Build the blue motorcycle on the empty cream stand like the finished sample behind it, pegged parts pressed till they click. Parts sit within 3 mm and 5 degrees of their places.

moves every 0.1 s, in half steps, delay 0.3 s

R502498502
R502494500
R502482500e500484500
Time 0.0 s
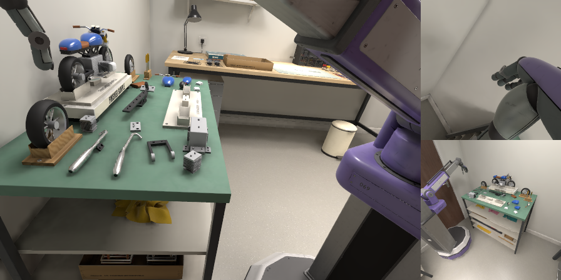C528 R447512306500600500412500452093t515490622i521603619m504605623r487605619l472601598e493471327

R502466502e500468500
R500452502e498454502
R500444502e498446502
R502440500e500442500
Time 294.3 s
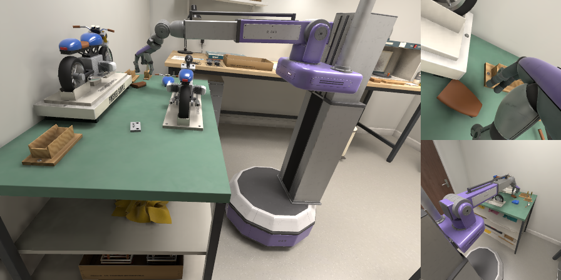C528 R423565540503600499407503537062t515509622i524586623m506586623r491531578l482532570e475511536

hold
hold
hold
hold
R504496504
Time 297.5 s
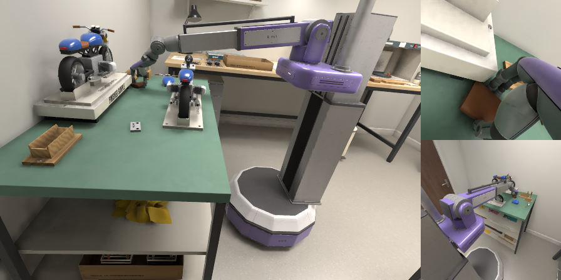C528 R419580535500600500408500539043t515516622i523575623m506573623r491530574l483531565e471526529

R500496500r500499496l500500497
Rr500499496l500500498
hold
Rr500500496l500501498
hold
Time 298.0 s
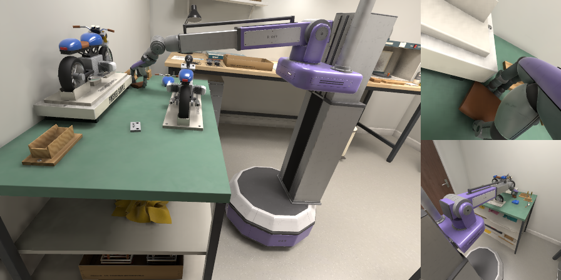C528 R418580535500600500408500539043t515516622i524574623m506573623r492528569l484530560e470525529

Rt500509499i500495500m500496499r500500499
Rt500501500i500501500m500501500r500500502l500499501
Rt500499500l500499501
Rm500501500
Rt500499500i500501500l500500501
Rt500499500m500501500
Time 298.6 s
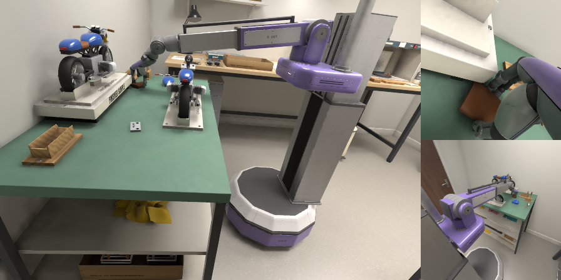C528 R418580535500600500408500539045t515515622i524575624m506574623r492528567l483531557e470525529

Rt500495500i500505500m500505500l500500501
Rt500493499i500509499m500509499r500501503l500500502
Ri500510499m500510499l500501508
Rt500497500m500507500r500502507l500501507
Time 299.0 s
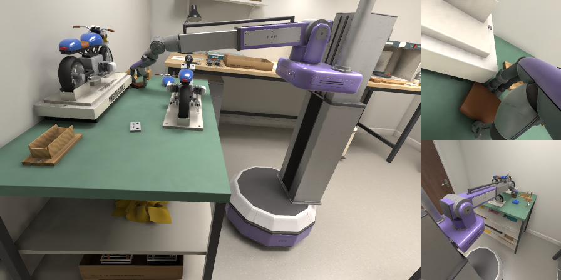C528 R418580535500600500408500539048t515513622i524577624m506575623r492528568l483530558e470525529

Rt500501500i500502500r499502506l500501506
Rr499502505
Rt500502500l500501502
Rr500501502l500501502
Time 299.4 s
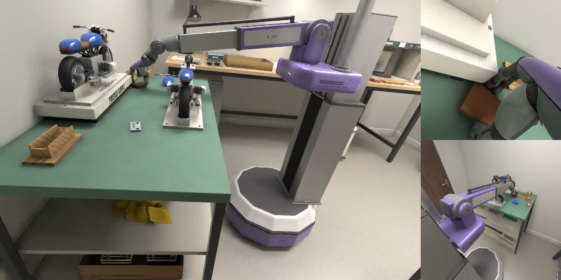C528 R418580535500600500408500539064t515507622i524586623m507585622r492529572l483531564e470525529

Rl499501504
Rl500501502
Rl500501502
Rl500500502
R504500500498496500500
R506502498498494500500t500502500i500498500m500498500l500500501
Rt500505500i500495500m500495500
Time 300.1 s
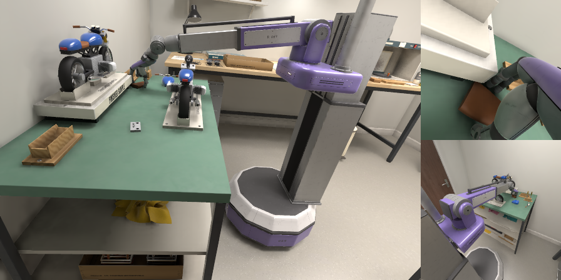C528 R418580535500600500408500539062t515509622i524586623m507586623r491532578l482532569e470525529

Ri500495500
Ri500495500m500495500
Ri500495500m500495500
Rt500503500i500495500m500495500
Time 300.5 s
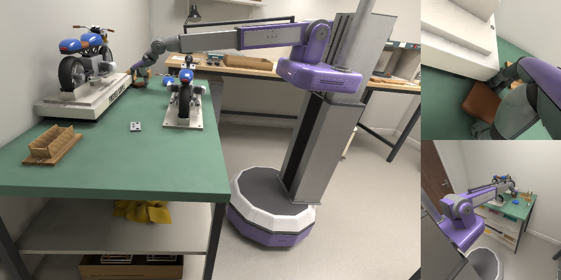C528 R419580535500600500407500537058t515511622i524583623m507583623r491532579l482532570e471526530

Rt500503500i500495500m500495500
Rt500504500i500495500m500495500
Rt500504500i500495500m500494500
Rt500499500i499500500m500495500
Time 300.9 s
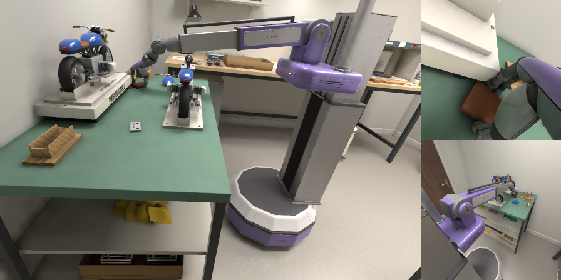C528 R419580534500600500407500537049t515513622i524577623m506578623r491532579l482532570e471526530

R502500502i500501500m500497500
Rt501507499i500496500m500497499r500499498
Rt501514498i500493499m500495498r500499496l501500497
Rt501519497i499491499m499493498l502499496
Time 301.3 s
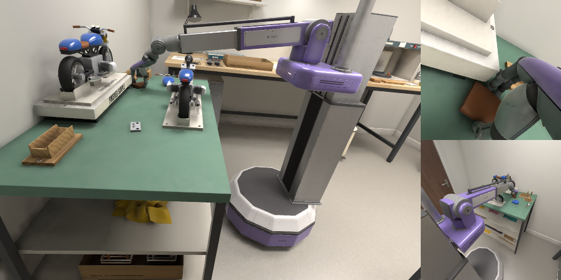C528 R419580535500600500407500537046t515513622i524575623m507574623r491532579l482532570e471526530

Rt501517497r500499496
Rt501518497i499491499m499492498r500499496l502499496
Rt501517497m500492498r500499496l501499496
Rr500499496l501499496
Rr500499496l501499496
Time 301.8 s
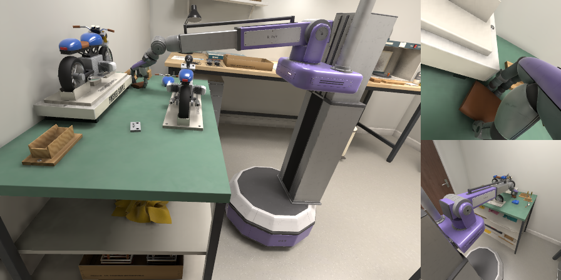C528 R419580535500600500407500537043t515515622i524574623m506573623r491531575l483531566e471526530

Rr500499496
hold
Rr500499496l500501498
hold
Rr500500496
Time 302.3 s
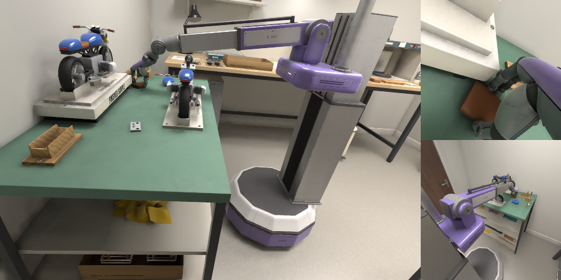C528 R419580535500600499407500537043t515515622i524573623m506572623r492529569l484530560e471526530

Rr500500496l500501499
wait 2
R510496502
R518494501
R522486503t500517497m500493498r500501498
R524476503
R522466501
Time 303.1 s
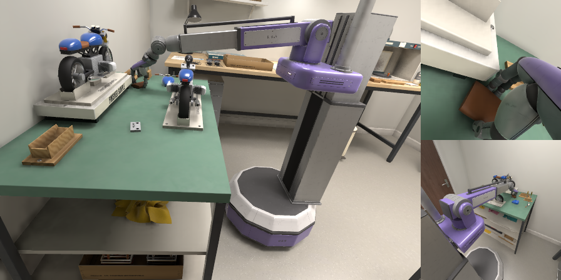C528 R419580535500600499407500537043t515515622i524573623m506572623r492528565l483531557e471525530

R524458501
R542462502
R562470503
R560478504
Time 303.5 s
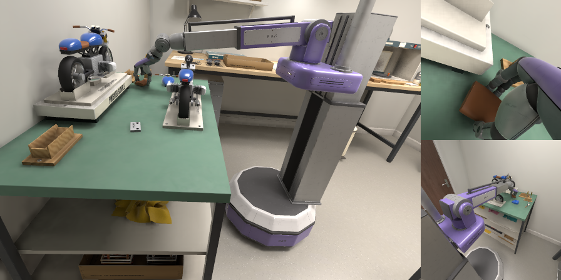C528 R424576535500600500407500537043t514515622i524573623m507573623r492529565l483531557e476522530

R546484504
R526492503t502517497i499492499r500500498
hold
hold
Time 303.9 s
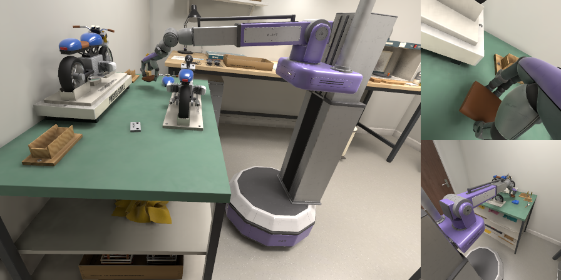C528 R434570535499600500407500537043t514515622i524573623m507573623r492529564l483531557e486517530

hold
hold
hold
B500504500
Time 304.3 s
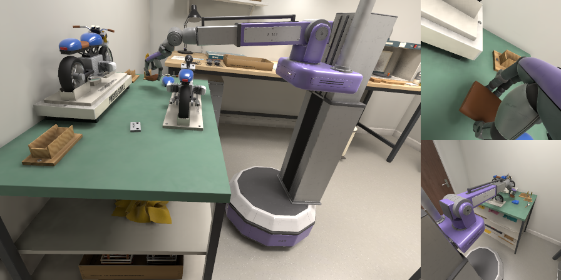C528 R437569535500600500407500537043t514515622i524573623m507573623r492529564l483531556e489516531

B501507500
B501507500
hold
hold
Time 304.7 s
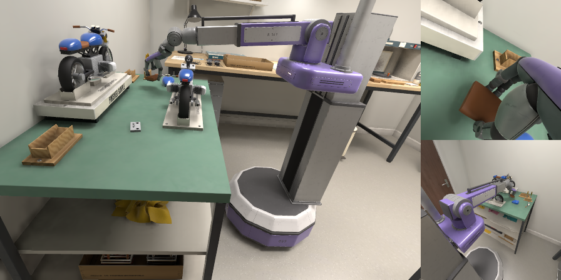C528 R437569535500600499407500537043t514515622i524573623m507573623r492529564l483531556e489516530

Rt503518497
hold
hold
R509482480500496500500
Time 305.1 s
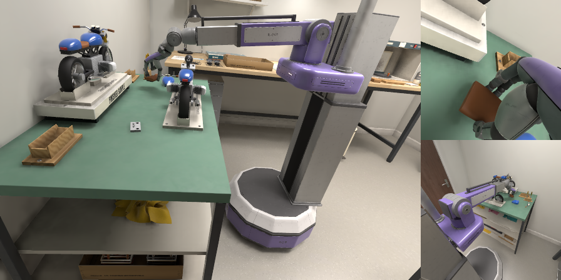C528 R437569533500600500407500537043t514515622i524573623m507573623r492529564l483531556e489516528

R518466457500494500500
R529448433500490500500
R537438418500486500500
R546436408500484500500
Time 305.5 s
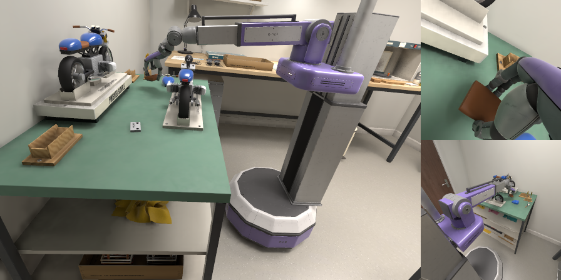C528 R438567530500600500406500535043t515515622i524574623m507573623r492529564l483531556e490515527

R550438406498484500500t501517497
R554442408498484500500
R556444408498484500500
R560446407498484500500
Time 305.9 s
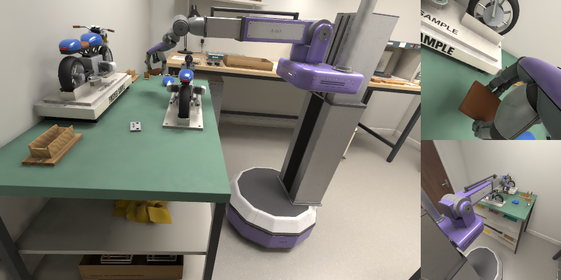C528 R446556513500600500403500526043t516515622i524574623m507573623r492529564l483531556e497505516

R562450407498486498500
R564452407500486498500
R566456407500486498500
R568460407498486500500
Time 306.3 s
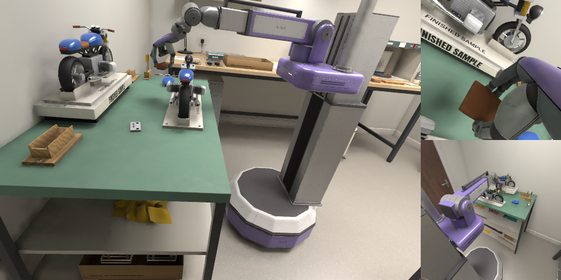C528 R458544494499600500401499515043t515515622i524574623m507573623r492529564l483531556e509496503

R570466407498488500500
R565474415500490498500
R557484424500490498500
R544494442498492498500
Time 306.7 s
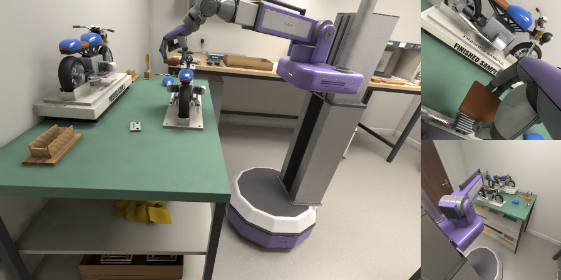C528 R472536474499600500400499506043t515515622i524574623m507573623r492529564l483531556e521489489

R530504461498494498500t500517497
R517512477
R508518488
R504524496
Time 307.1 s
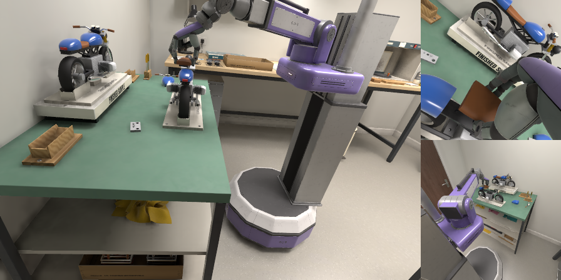C528 R483533460500600500400500500043t515515622i524574623m507573623r492529564l483531556e531486478

R502530500
R500520502
R500506502
hold
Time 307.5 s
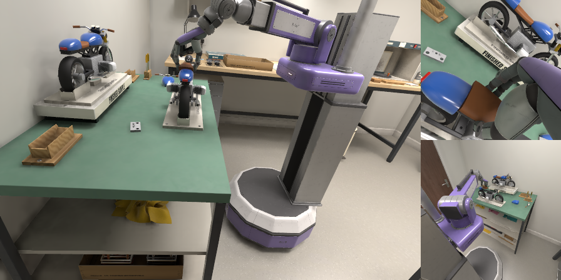C528 R484538457501600500400501499043t514515622i524574623m507573623r492529564l483531556e532489475

hold
R502500504
R504502506
R504504504
R502504502
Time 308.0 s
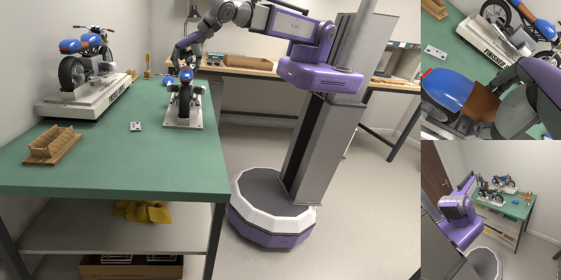C528 R484540457501600500400501499043t514515622i524574623m507573623r492529564l483531556e532491475

R502506502
R502508502
R502508502
R500506502
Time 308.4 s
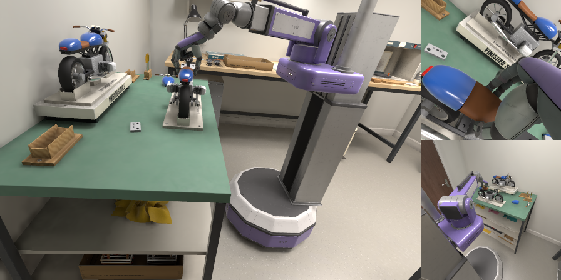C528 R485541457501600500400501499043t514515622i524574623m507573623r492529564l483531556e533492476

hold
hold
Rt501509499i500496500m500496500r500500499
Rt501500500i500501500m500499500r500500499l500500499
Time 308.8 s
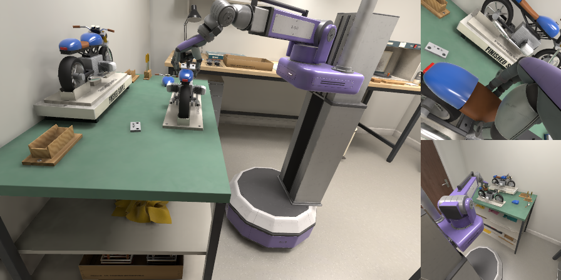C528 R485543457501600500400501499043t514515622i524573623m507573623r492529564l483531556e533493476

Rt500499500m500501500r499500500l500500499
Rr499500500l500500501
Rt500499500i500501500m500501500r500500501l500500501
Rt500499500m500501500r501500500
Rt500495500i500505500m500505500r501500500
Rt500494500i500509500m500510500r500500503l500500506
Rt500496500r499501509l500500509
Rt501500500l500501510
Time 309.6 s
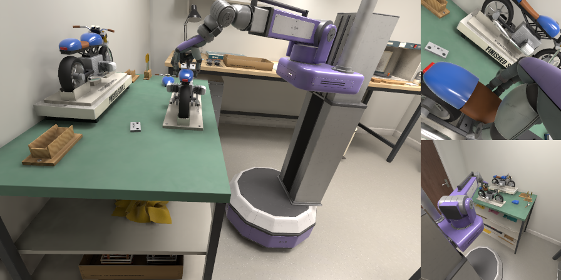C528 R485543457501600500400501499047t514513622i524575623m507574623r492529565l483531556e533494476

R502488502t501503500r499501506l500501505
R502470502r500501503l500501504
R506458504498500500500t500503500i500498500m500499500r500502504l500501505
R512458506494500498500t500505500i500499500m500497500r500501503
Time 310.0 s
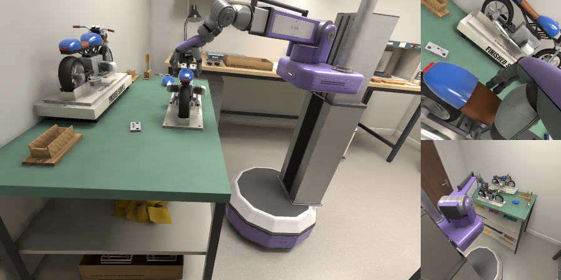C528 R485543457501600500400501499061t514508622i524584623m507584623r492529572l482531564e533494476

R524460507494500488500t500501500i500501500m500499500
R538462504501496472500t500501500i500501500m500499500
R538472502507494470500t500506499i500498500m500497499r500500498l500500499
R526490501505494478500t500499500i500501500m499500500r499500500l500500501
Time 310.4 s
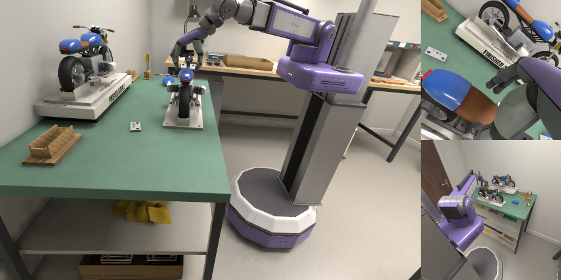C528 R486536458501600498400501499056t515512622i524583623m507583623r492531577l482532569e534488477

R512508502504496488500t500500499i500501500m499500500
R504520504t500497500i500499500m500502500
R502524504i500498500
R500524504
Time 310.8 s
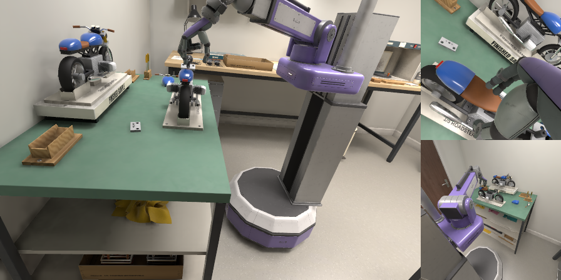C528 R493531458518598500402518496051t515516622i524583623m507581623r492531577l482532569e532481477

R500520506t500499500
R500520510
R500520512
R501526514
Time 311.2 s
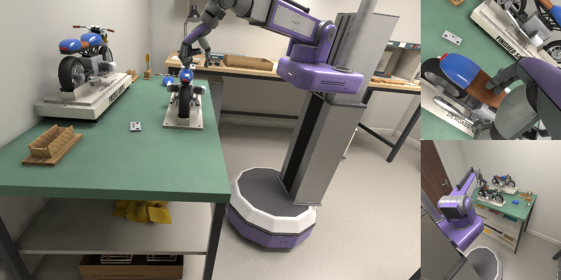C528 R494536458520598501402520496055t515513622i524583623m506583623r491531578l482532570e531484477

R503528514m499501501
R502526512
R502526510504502492500
Ri497502499
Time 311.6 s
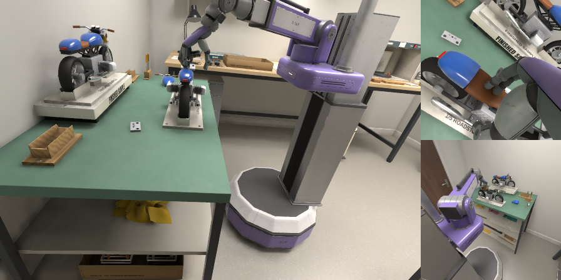C528 R493537459518598500402518495054t515513622i526581623m507582622r491531579l482532570e532486478

hold
R500522508i496502499m498502501
R502508502i496502500m498503502
R502492498i496501500
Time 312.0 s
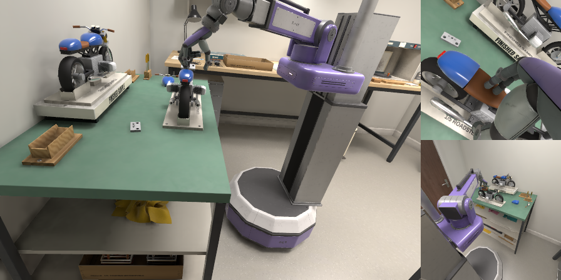C528 R493538459516599500401516494054t515513622i526581623m507581622r491531579l482532570e533486479

R498476502m498503502
R492462512t500501500i500496500m499499500
R476458541500498498500t500504500i502493500m501494499
R459460574500496502500t500508500i502490501m501490499
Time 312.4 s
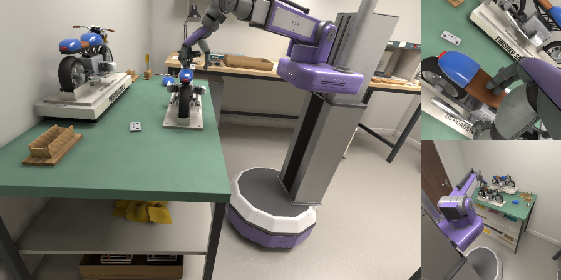C528 R493537459518598501402518495055t515513622i522583622m506583623r491531579l482532570e532485478

R448470598500496504500t500511500i501489500m501488499
R442480608498496504500i501490500m500488500
R439488615498494504500i500496500m500495500
R439494615500492506500t500503500i500497500m500496500
